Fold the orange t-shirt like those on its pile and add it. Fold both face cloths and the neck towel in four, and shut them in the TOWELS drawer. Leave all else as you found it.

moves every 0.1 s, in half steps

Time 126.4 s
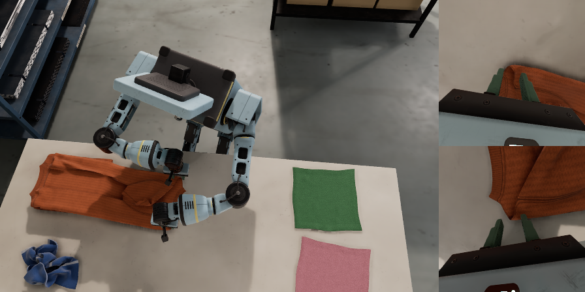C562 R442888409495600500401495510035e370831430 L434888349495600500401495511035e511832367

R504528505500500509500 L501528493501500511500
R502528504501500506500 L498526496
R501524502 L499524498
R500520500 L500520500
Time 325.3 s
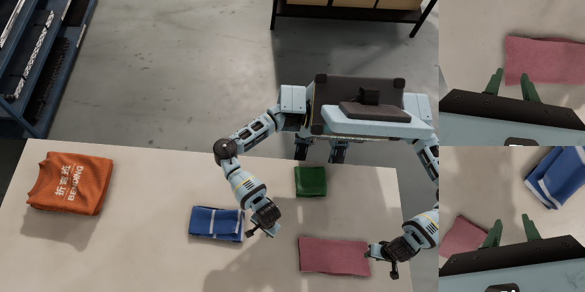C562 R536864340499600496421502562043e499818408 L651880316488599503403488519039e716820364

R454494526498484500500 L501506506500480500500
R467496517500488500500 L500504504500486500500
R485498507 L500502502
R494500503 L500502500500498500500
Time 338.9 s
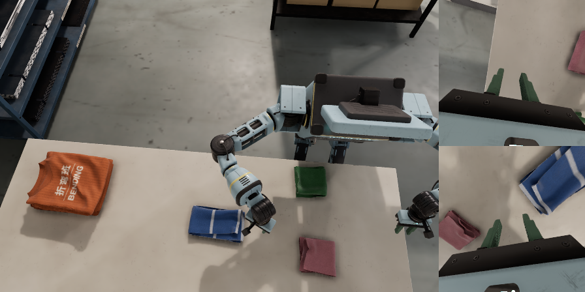C562 R533863341499600495416501555046e496818412 L680862337497597476400499510035e751809385

R555500481502492502500
R570502476502488504500e539492446
R576504473502488504500
R578504473502488504500
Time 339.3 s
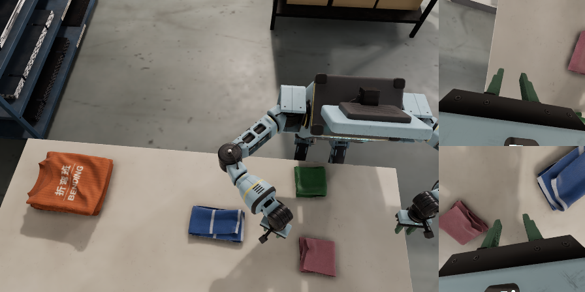C562 R548864336496600497412498548046e504817402 L680862337497597476400499509035e751809385

R580506473502486504500
R578506473502486504500
R578506475503488506503
R576508477503488506500
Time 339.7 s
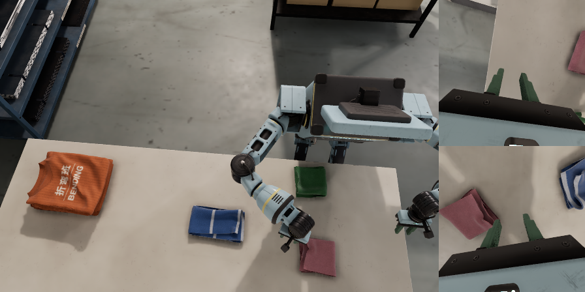C562 R566865330493600499408494539049e516817390 L680862337497597475400499509035e751809385

R576508477502488504500
R576510477502486504500
R576510479502486504500
R575512481503488506500
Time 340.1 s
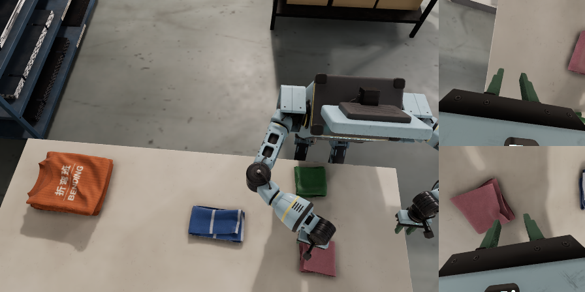C562 R582867326490599501405490529049e531817381 L680862337497597475400499509035e751809385

R573516481503488506500
R575524481503486506503
R575530481503486508500
R573534481503488508500
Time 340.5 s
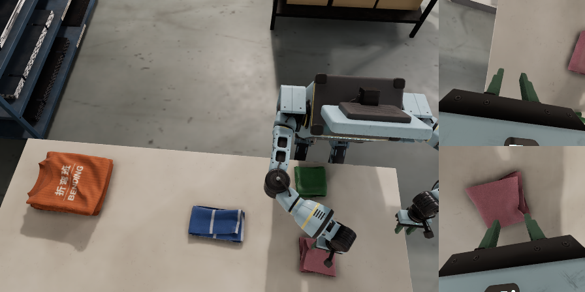C562 R598873322484599502403484519052e549819375 L680862337497597476400499509035e751809385

R571538482501488508500
R563538484501488506500
R555534487501490506500
R541524490500492504500
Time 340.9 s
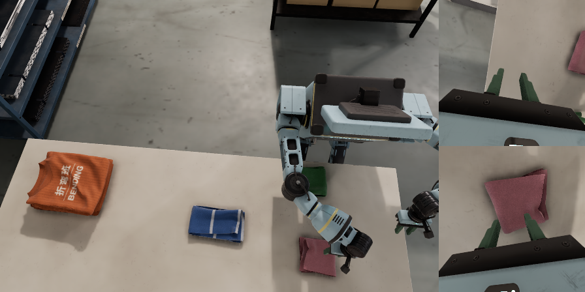C562 R611880319479598502403479511052e567822373 L680862337497597476400499509035e751809385

R530518493500494502500
R514510497
hold
hold
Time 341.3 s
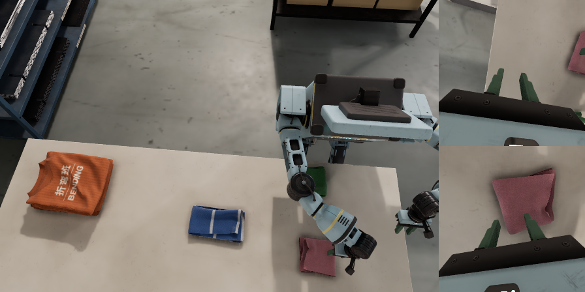C562 R614882318478598502403478510052e573824373 L680862337497597475400499510035e751809385

R500504500
R500510500
R500518498
R500522498
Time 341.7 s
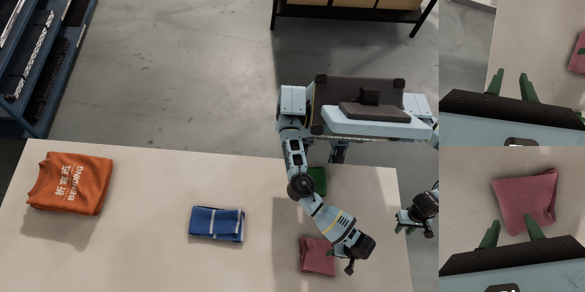C562 R614885318478598502403478510052e573825373 L680862337497597475400499510035e751809385

R502526498
R500530498
R500530498
R500524498
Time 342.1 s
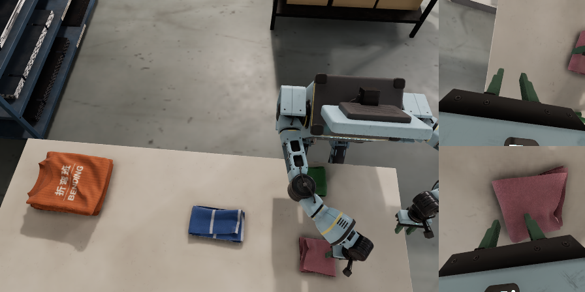C562 R614891317478598502403478510052e574828373 L680862337497597476400499510035e751809385

R500518498
R500514500
hold
hold
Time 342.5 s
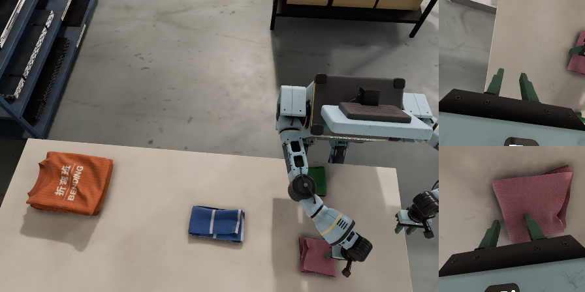C562 R614893317478598502403478510052e575829374 L680862337497597475400499510035e751809385

hold
R500502498
R500504498
R500508500
R498508500
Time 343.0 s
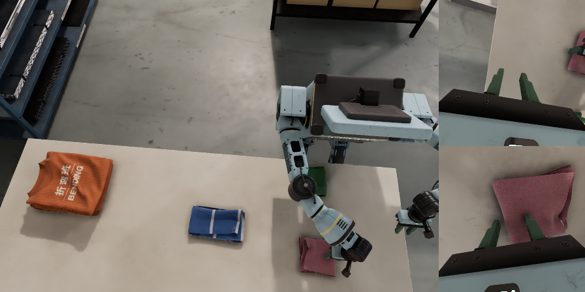C562 R614895317478598502403478510052e575830374 L680862337497597475400499510035e751809385

R498508500
R498508500
R498508500
R498508500
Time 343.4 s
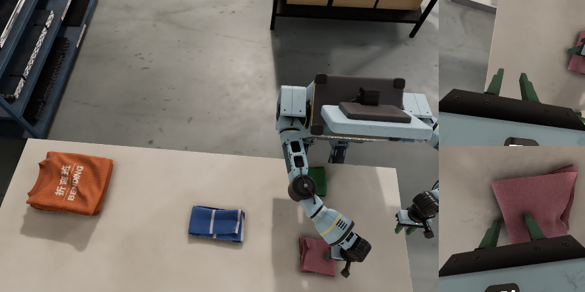C562 R614896317478598502403478510052e575831374 L680862337497597475400499510035e751809385

R498508500
R498508500
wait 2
R496510500502500502493
R496508500
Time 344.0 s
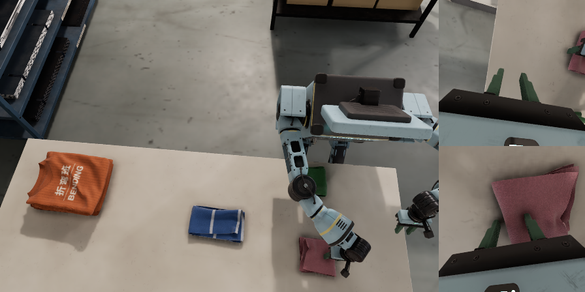C562 R614896317478598502403478510046e575831374 L680862337497597475400499510035e751809385

hold
R498508500500500500500
R498508500500500500492
hold
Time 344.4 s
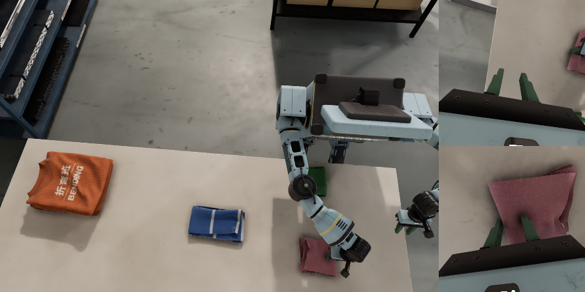C562 R613896317478598502403478510037e575831374 L680862337497597475400499510035e751809385

R500506502500500500497
hold
R500508502502498498490
R500508502502498498490
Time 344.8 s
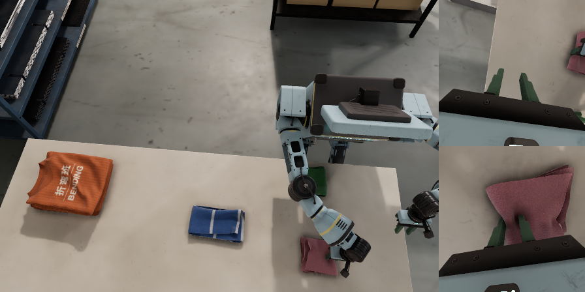C562 R613896317477597502403477509026e575831374 L680862337497597475400499510035e751809385

R502510502502500498503
hold
R500508500500500500490
R500508502500500498490
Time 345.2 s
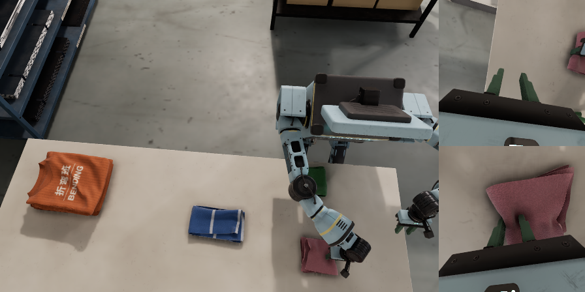C562 R613896317477597502403477509027e576831374 L680862337497597475400499510035e751809385

hold
hold
R504510502502500498490
R504508502502500498490
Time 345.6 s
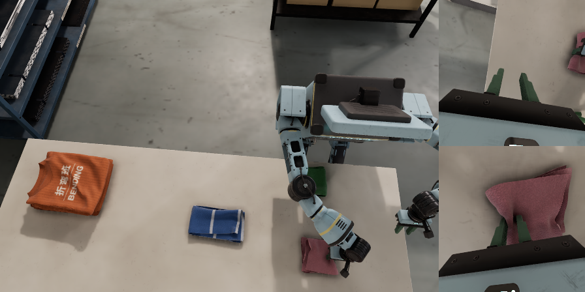C562 R613896317478597502403477510017e575831374 L680862337497597475400499510035e751809385

hold
R504512502500498498493
R504510502500498498493
R504510502502500498493
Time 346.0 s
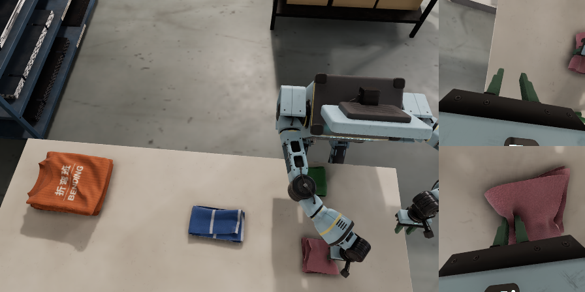C562 R613896317477597501403477509014e575831374 L680862337497597475400499510035e751809385

R504510502
R504508502
R504508502500498498494
R502510502500500498494
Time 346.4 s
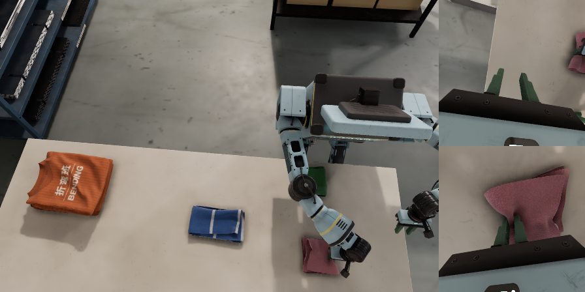C562 R613896317477597502403477509011e575831374 L680862337497597475400499510035e751809385

R502510502502500498495
R504510502
hold
hold
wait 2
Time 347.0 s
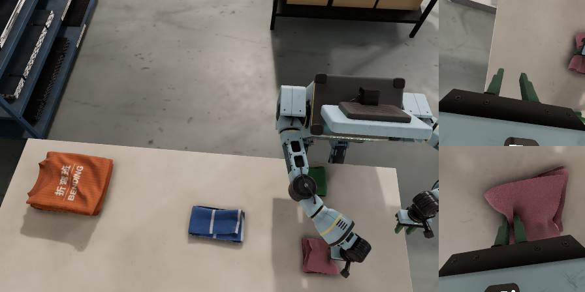C562 R613896317477597502403477509011e576831374 L680862337497597475400499510035e751809385

R500502502500500496500
R496490502499500494500
R492476503499500492500
R488464501499500492500
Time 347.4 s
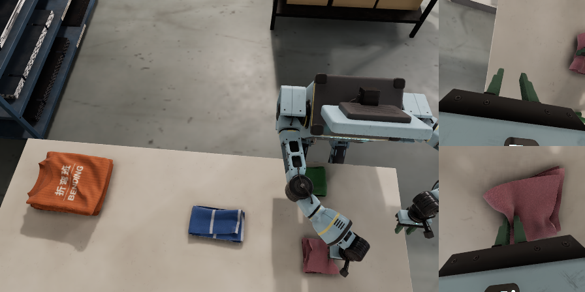C562 R612893317481598501402480510009e571829373 L680862337497597475400499510035e751809385

R482452502501500492500
R478446502501500490500
R474440502497500490500
R472442506497500490500
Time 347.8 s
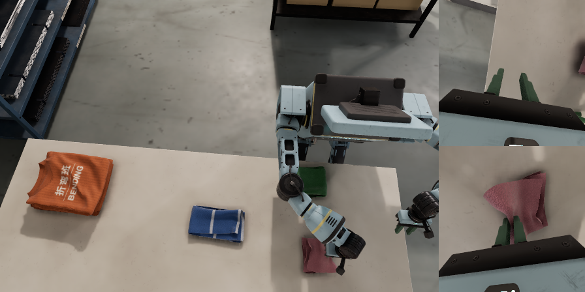C562 R608882318487599500401487509009e560824373 L680862337497597475400499510035e751809385

R472440506495500490500
R473444508495500492500
R471444509497500492500
R469450511497500490500
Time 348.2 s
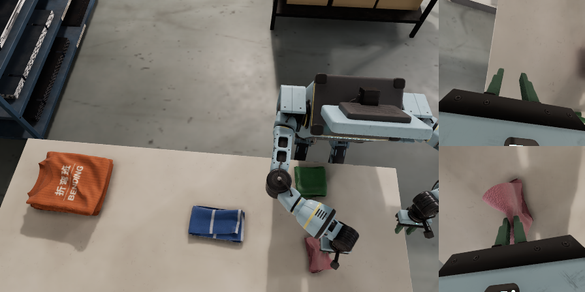C562 R602869320493600497401494510009e549818374 L680862337497597475400499510035e751809385

R465456511497506492500
R463464515497512494500
R463466517498518496500
R463468517498522496500
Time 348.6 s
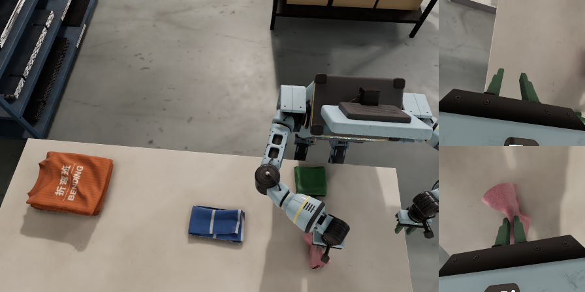C562 R594860323498600494402499517009e538815378 L680862337497597475400499510035e751809385

R462470521498524496500
R460470526500524498500
R458470528500524498500
R458472530498524498500
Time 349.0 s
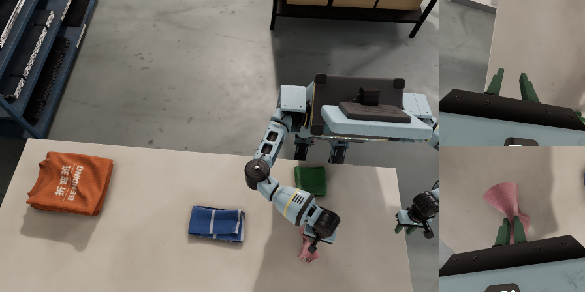C562 R585853328499600493406501534009e529812382 L680862337497597475400499510035e751809385

R457476534498526498500
R455478536500526498500
R453480538500524498500
R453480540498524496500
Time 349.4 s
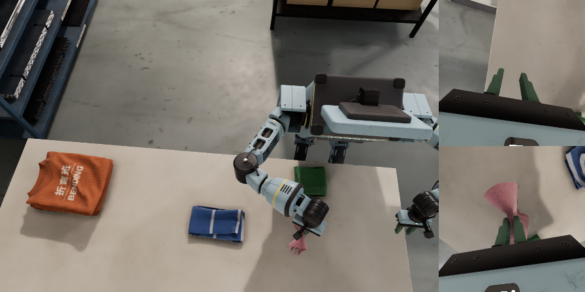C562 R575848336499600492414503551009e518811389 L680862337497597475400499510035e751809385

R452484542498524496500
R452488544500524498500
R456492542500522498500
R461494536500520498500
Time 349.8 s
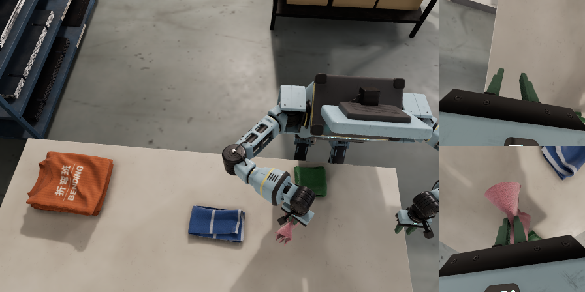C562 R565846345500600490424506565009e507811398 L680862337497597475400499510035e751809385

R470498529500516498500
R480500520500510500500
R489500511
R496500502500502500500
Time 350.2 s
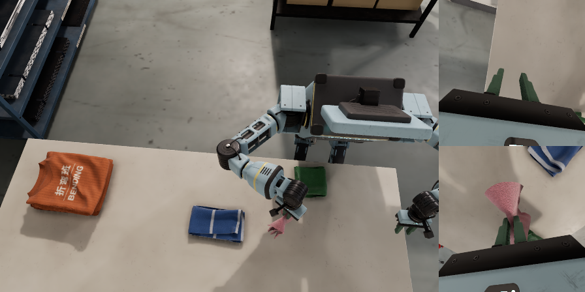C562 R560845350500599490429507571009e503811403 L680862337497597475400499510035e751809385

hold
R500500500500502500500
hold
hold
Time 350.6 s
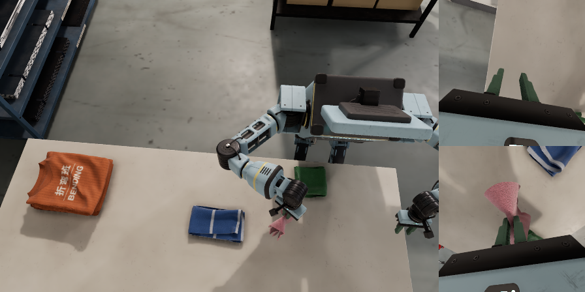C562 R560845350500599490430507571009e503811403 L680862337497597475400499510035e751809385

hold
hold
hold
hold
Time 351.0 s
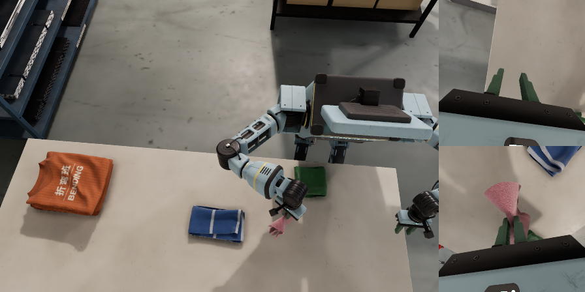C562 R560845350500599490430507571009e503811403 L680862337497597475400499510035e751809385

hold
hold
hold
hold
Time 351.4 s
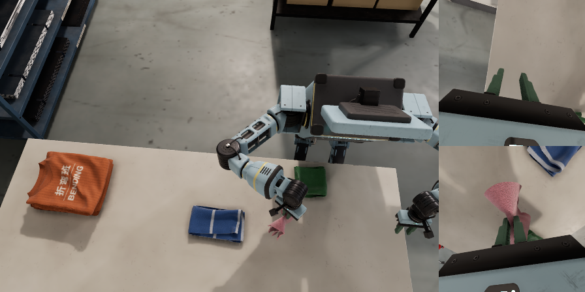C562 R560845350500599490430507571009e503811403 L680862337497597475400499510035e751809385

hold
hold
hold
hold
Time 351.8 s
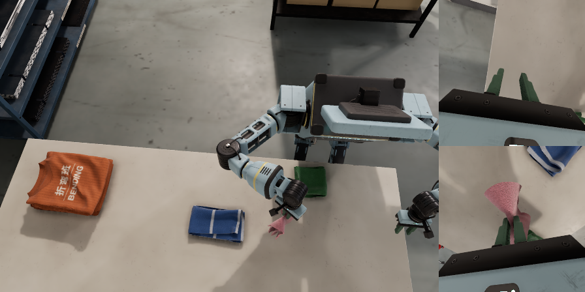C562 R560845350500599490430507571009e503811403 L680862337497597475400499510035e751809385

hold
hold
hold
hold
hold
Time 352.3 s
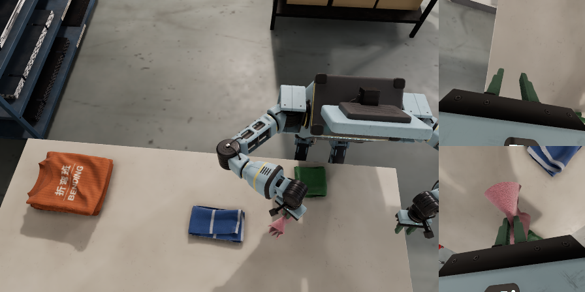C562 R560845350500599490430507571009e503811403 L680862337497597475400499510035e751809385

hold
hold
B497498504
B491495512
B485491521
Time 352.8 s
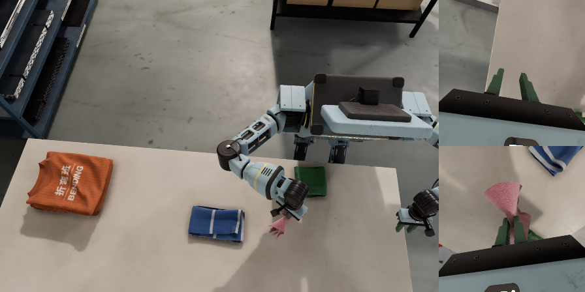C562 R562846350500600490428507569009e503811403 L682862340497597476400499507035e751809389

B478486530
B472482539
R498498502 B467478547
B463475554
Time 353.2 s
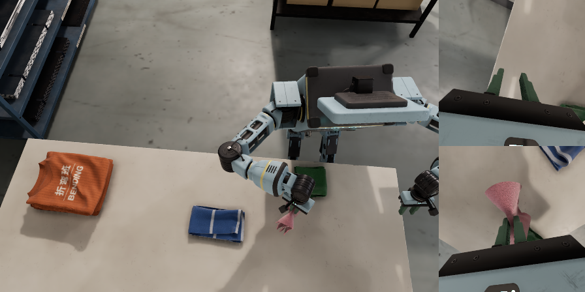C562 R569845356501600490421507560009e505811401 L690862361500597475400499495035e753809414

B459472561
B454469568
B451466572
B449464575
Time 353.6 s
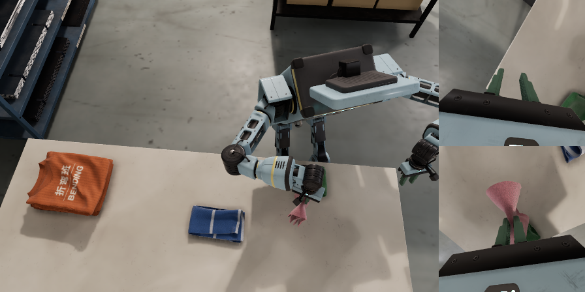C562 R581845367503599490410507543009e508811397 L697862396505597476403499474035e748809459

B447462579
B445461581
B444461582
B445461581
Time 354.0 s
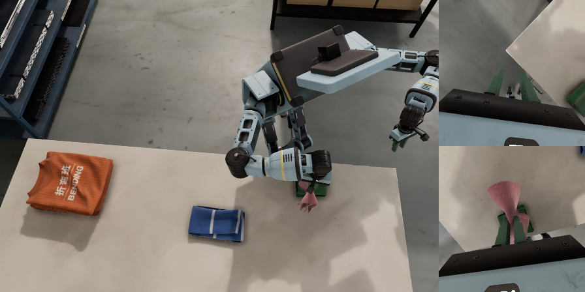C562 R591845382505599492402507520009e513811394 L696862439511597478412499452035e731809512

B446462580
R500502496500498500500 B448463579
B450464575
B453467569
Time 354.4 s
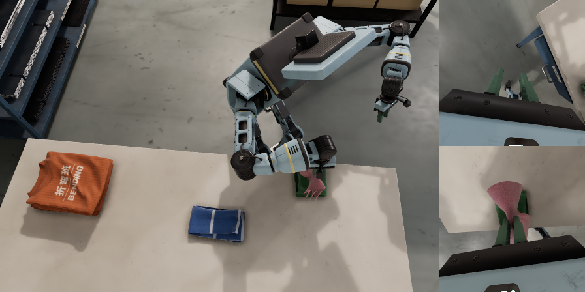C562 R596845398507599493400507496009e518811391 L686862478516597481426499433035e702809558

B456470564
B460473559
B464477552
B469480544
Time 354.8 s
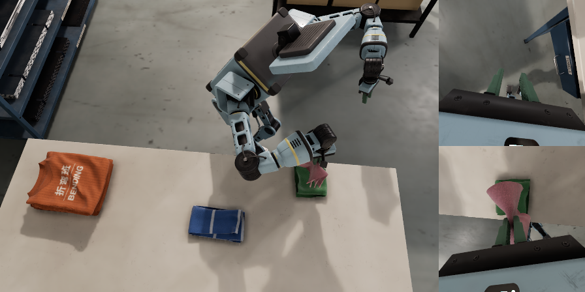C562 R598845410508599494402507479009e522811391 L673862504519597484438499421035e674809587

B475484536
B482488527
B488493518
B494497508
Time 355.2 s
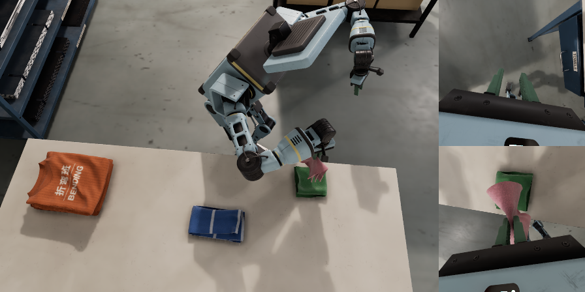C562 R598845415509599495404507472009e525811390 L666862515520597485444499417035e658809600

hold
hold
hold
hold
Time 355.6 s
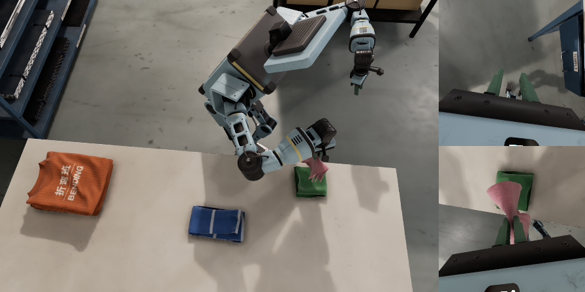C562 R599845415509599495404507472009e525811391 L667862515520597485444499417035e658809600

hold
hold
hold
hold
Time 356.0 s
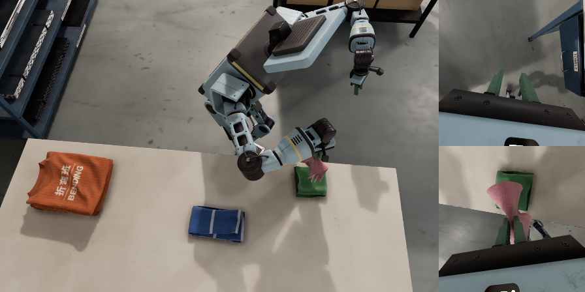C562 R599845416509599495404507472009e524811391 L666862515520597485444499417035e658809600

hold
hold
hold
hold
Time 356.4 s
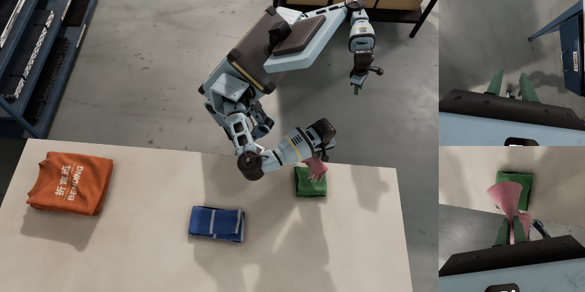C562 R599845416509599495404507472009e524811391 L666862515520597485444499417035e658809600

hold
L496512498497498502500
L489526495492498506500
L483540489484496508500
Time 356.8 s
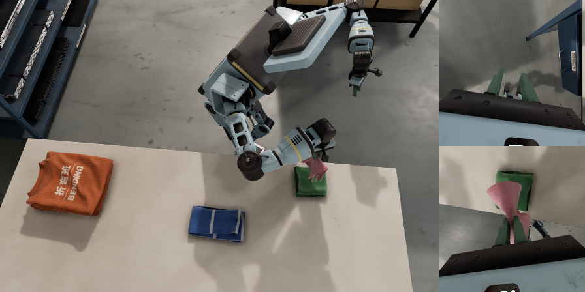C562 R599845416509599495404507472009e524811391 L665866514518597481445494416035e658811601

L477552484479494512503
L471564478476494514500
L470570472472492516500
L471568467471492517500
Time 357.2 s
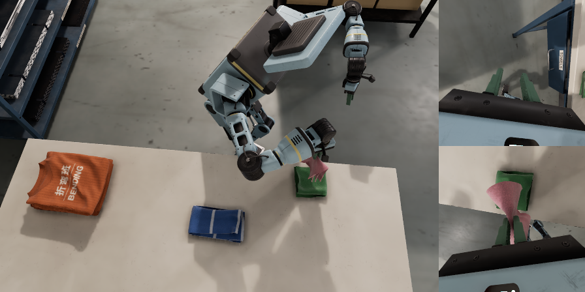C562 R599845416509599495404507472009e524811391 L659880509509593464452472417038e657820605

L469568463469492518500e494540513
L470564462469492515500e495540503
L474562460469492515500e496544501
L473560456471492517500
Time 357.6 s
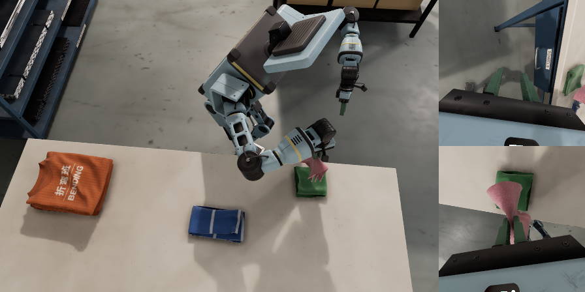C562 R598845416509599495404507472009e524812391 L653894500501583445462449423038e656829606

L475556454471492517503
L475554454469492515500
L476552453471492514500
L477552448476494514500
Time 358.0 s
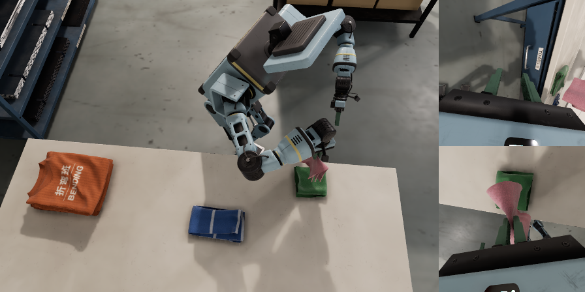C562 R599845416509599495404507472009e525812391 L647906490495570429473430434041e654841603

L477550443477494513500
L478548441477494513500
L480546437477494513500
L481544431478494510500
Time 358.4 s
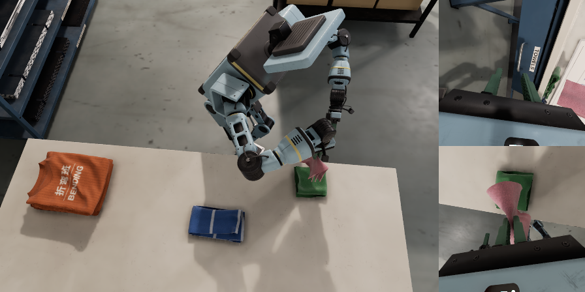C562 R599845416509599495404507472009e525812391 L642916476492557418483418445041e651855595

L481542428478492510500
L481540424479492512500
L481538421479494512500
L485532426482494509500
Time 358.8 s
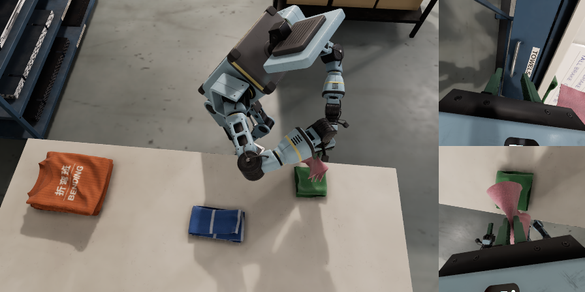C562 R599845416509599495404507472009e525812391 L638925460492542410492410458041e644869583

L486530435484494508500
L490520449487496506500
L493514464492498506500
L498506482
